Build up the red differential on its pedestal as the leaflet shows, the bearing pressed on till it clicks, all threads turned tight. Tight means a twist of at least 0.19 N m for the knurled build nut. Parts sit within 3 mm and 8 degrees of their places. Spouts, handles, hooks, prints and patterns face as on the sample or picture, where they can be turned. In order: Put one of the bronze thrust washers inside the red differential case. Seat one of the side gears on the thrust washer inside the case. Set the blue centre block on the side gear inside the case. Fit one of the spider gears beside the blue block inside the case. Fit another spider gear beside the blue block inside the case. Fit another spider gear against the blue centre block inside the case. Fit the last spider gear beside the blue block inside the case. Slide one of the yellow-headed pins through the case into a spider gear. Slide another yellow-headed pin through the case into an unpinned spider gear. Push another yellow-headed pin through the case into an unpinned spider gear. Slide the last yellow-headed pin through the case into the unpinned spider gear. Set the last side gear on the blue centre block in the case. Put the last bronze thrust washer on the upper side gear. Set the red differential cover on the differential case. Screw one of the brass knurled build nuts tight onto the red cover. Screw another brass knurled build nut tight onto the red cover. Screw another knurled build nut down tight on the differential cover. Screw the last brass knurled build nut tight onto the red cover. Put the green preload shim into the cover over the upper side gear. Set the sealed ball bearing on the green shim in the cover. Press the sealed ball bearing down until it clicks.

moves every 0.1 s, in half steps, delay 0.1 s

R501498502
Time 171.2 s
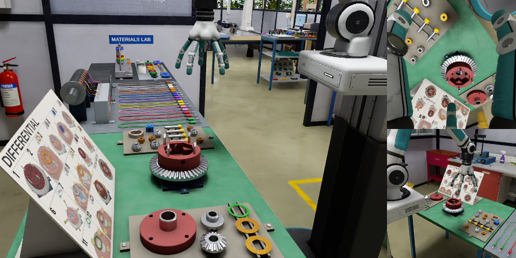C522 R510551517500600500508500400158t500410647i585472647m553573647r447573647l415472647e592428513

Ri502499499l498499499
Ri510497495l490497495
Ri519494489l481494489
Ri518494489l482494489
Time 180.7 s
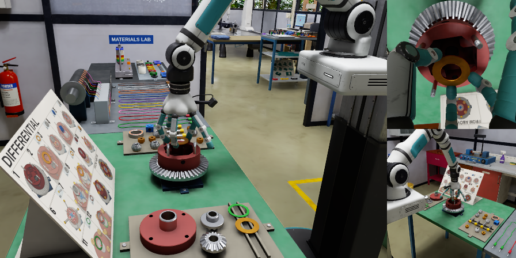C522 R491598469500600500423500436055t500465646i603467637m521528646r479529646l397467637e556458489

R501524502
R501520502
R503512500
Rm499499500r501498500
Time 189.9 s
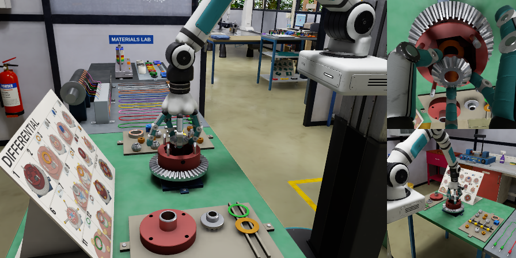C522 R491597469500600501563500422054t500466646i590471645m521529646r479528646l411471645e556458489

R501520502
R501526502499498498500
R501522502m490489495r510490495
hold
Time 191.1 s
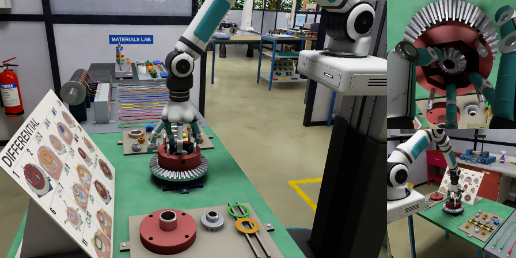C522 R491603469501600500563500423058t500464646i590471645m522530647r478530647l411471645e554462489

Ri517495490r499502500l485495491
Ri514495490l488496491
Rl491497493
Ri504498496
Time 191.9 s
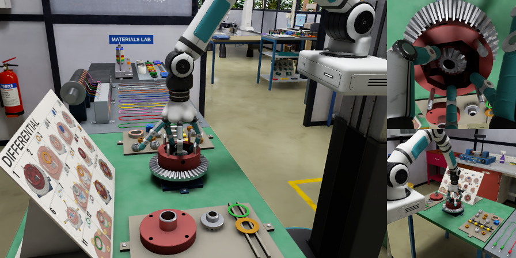C522 R491603469501600500563500423062t500461646i610464632m523532647r477532647l388463630e554462489

R501454502
R501446502496504498500i503499497
R504454502491508494500i502499498
R500470497484512489500
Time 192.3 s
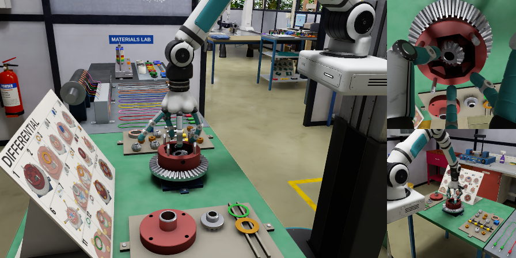C522 R491595469502600498562498421062t500461646i612464630m523532647r477532647l388463629e556458490

R503486490480518483500
R504498485477522480500
R502498483477522480500
R504498485477520480500
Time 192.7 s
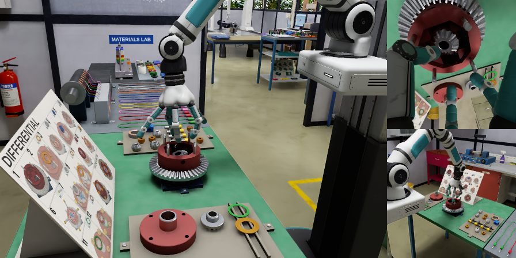C522 R492592465512598483549479415062t500461646i613463629m523532647r477532647l388463629e555458493

R505500484476520478500
R505504486478520477500
R503510490480518477500
R502526496488512487500
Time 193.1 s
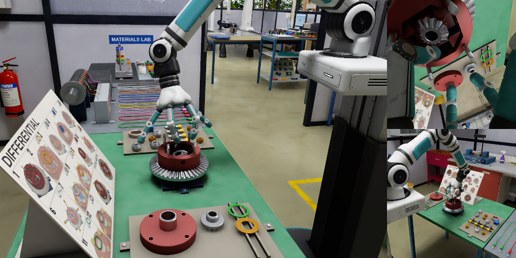C522 R493593461524591465531459414062t500461646i613463629m523532647r477532647l388463629e550464497

R501542502
R501540502
R504530502500500500500
R504520502
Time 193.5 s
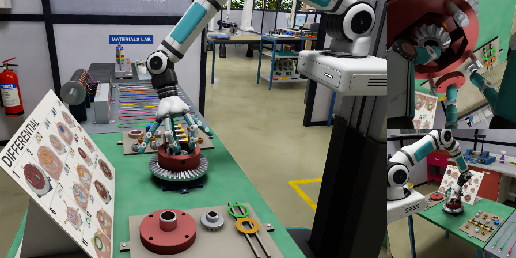C522 R493601461526588461526454415062t500461646i613463629m523532647r477532647l388463629e546471498

R502516503
R505510504
R508504504
R508500504
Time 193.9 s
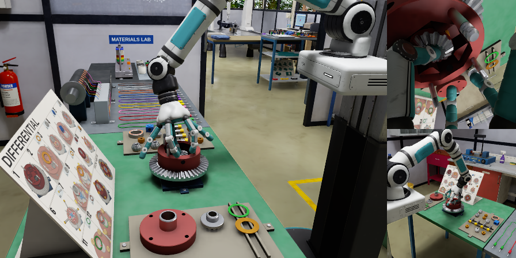C522 R493604461526588461527454415062t500461646i613463629m523532647r477532647l388463629e545473497

R508498504
R507498500t500499501
R503498498
R498498501
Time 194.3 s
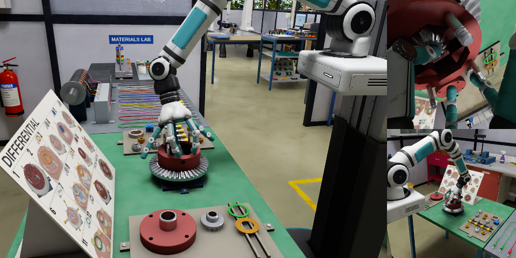C522 R494604461526588461527454415063t500461647i613463629m523532647r477532647l388463629e545473497

R497498510
R500498507
R500496500t500501499
R500490497
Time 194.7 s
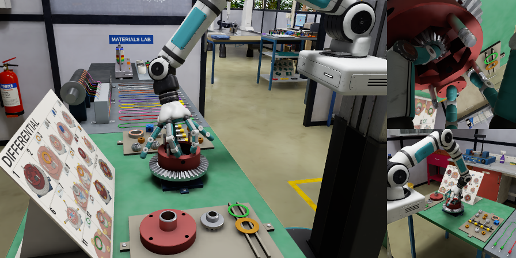C522 R494604462526588461526454415063t500460647i613463629m523532647r477532647l388463629e545473498

R503482500
R504474502
R501470502
R501478502
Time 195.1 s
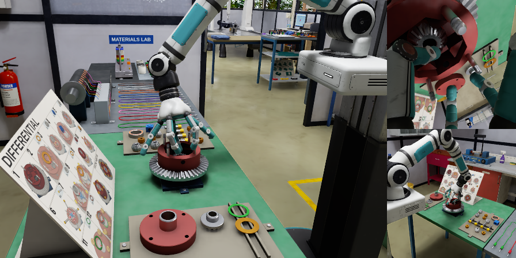C522 R494600461526588461526454415062t500461646i613463629m523532647r477532647l388463629e546471498

hold
hold
hold
R500478503
R500458503
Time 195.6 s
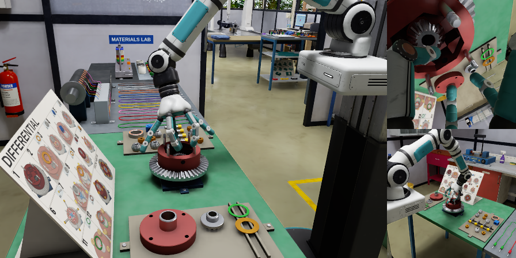C522 R494599461526588461526455415062t500461646i613463629m523532647r477532647l388463629e547470498

R502444503
R504438502
R501424502
R501412502
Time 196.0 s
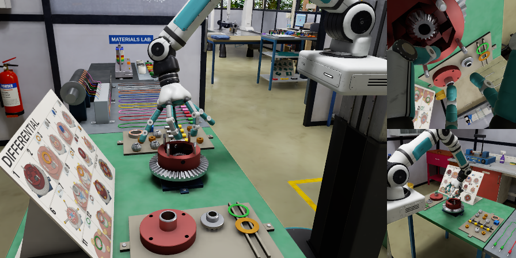C522 R494588461526588461526455415062t500461646i613463629m523532647r477532647l388463629e551463498

R502412503
R502420503
R501438502
R501456502
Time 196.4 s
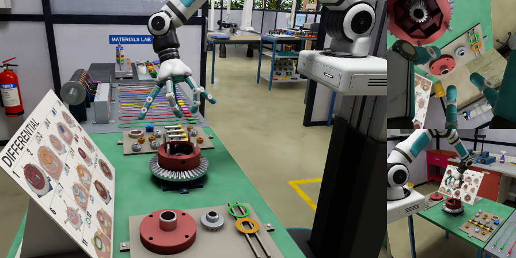C522 R494571461526588461527455415062t500461646i613463629m523532647r477532647l388463629e558453500

R501478502
hold
hold
hold
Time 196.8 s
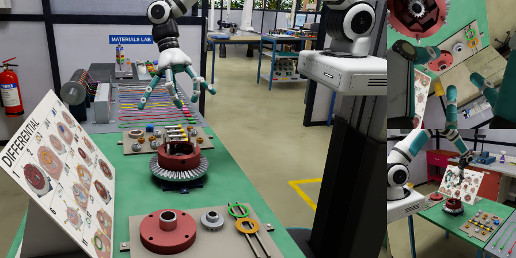C522 R494565461526588461526455415062t500461646i613463629m523532647r477532647l388463629e560451500

hold
R504498502
hold
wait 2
B503497500
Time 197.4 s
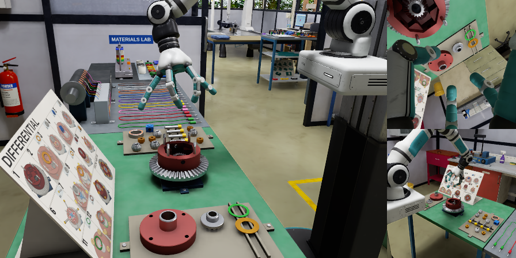C522 R494565461526588461527454415062t500461646i613463629m523532647r477532647l388463629e560451500

B512488500
B523477500
B532468499
R496500508 B535466499
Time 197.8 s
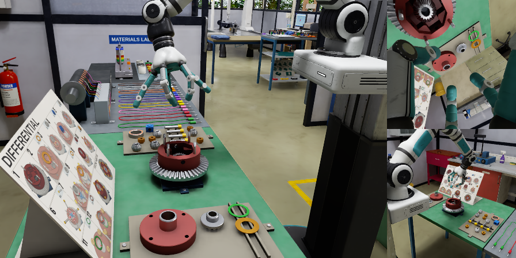C522 R488565467526588461527455415062t500461646i613463629m523532647r477532647l388463629e555451504

B532469499
B522479500
B510491500
hold
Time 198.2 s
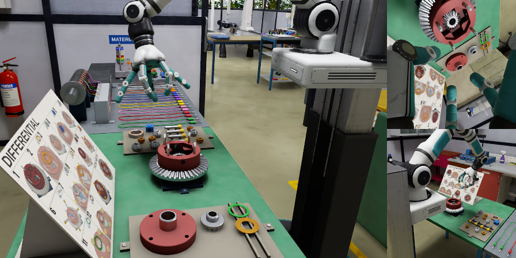C522 R473566479527588461526454415062t500461646i613463629m523532647r477532647l388463629e541451516

hold
hold
hold
hold
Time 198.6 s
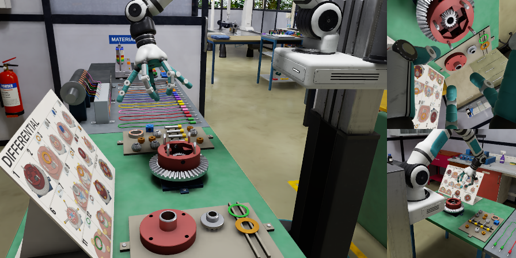C522 R475565477526588461526455415062t500461646i613463629m523532647r477532647l388463629e541451516

hold
hold
hold
R502502503
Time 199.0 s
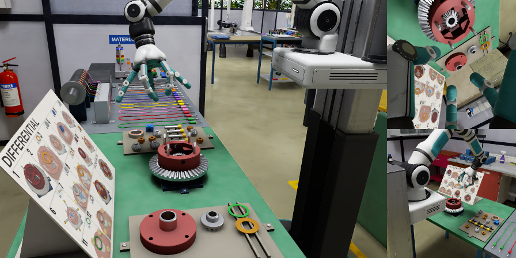C522 R474565478526588461526454415062t500461646i613463629m523532647r477532647l388463629e540451516

R502512503e497516500
R501526502e497532500
R501540502e497544500
R501550502e494548499
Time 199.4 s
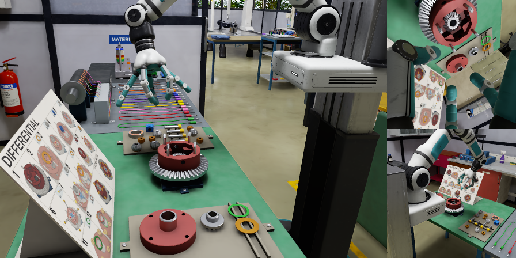C522 R474570478526588461526454415062t500461646i613463629m523532647r477532647l388463629e540454516

R502546503e496546501
R502542503e497544500
R502540503e497544500
R501540502e497544500
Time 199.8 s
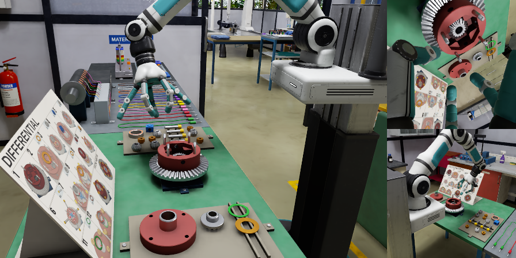C522 R474580478526588461526454415062t500461646i613463629m523532647r477532647l388463629e540464516

R501536502e500542500
R501538502e500542500
R504538502e500542500
R502540503e500544500
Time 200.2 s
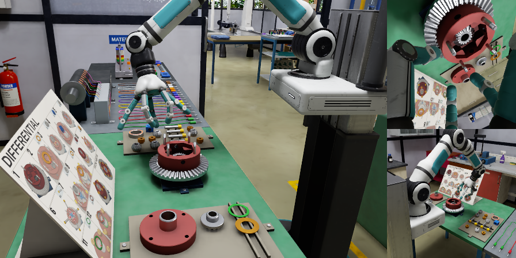C522 R474588478526588461526455415062t500461646i613463629m523532647r477532647l388463629e540472516

R501534502e500542500
R501524502e503536500
hold
hold
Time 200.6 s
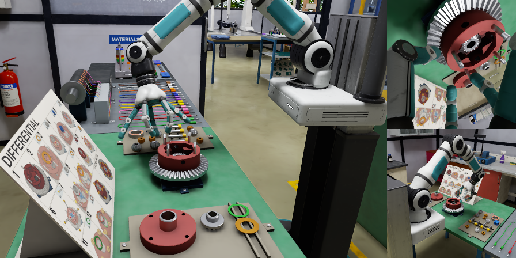C522 R474596478526588461526454415062t500461646i613463629m523532647r477532647l388463629e540481516

hold
hold
hold
R499488518502498503500t500501500m499498500r501498500
R495478536508496507500t500504500m497496500r503496500
